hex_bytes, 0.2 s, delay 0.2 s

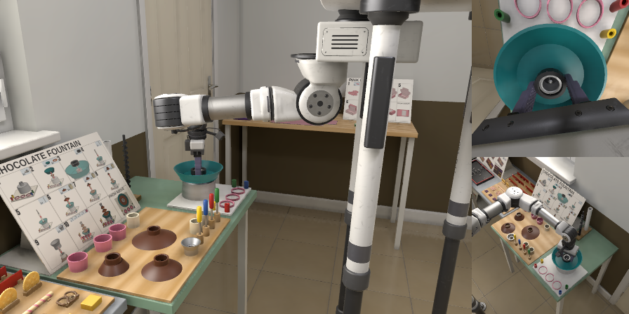R -136 455 1334, 0 100 0, 5 0 -100, 55. Base. Camera 562, 0 29 96, 100 0 0

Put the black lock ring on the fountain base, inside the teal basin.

800800800807806CD79F3800800800
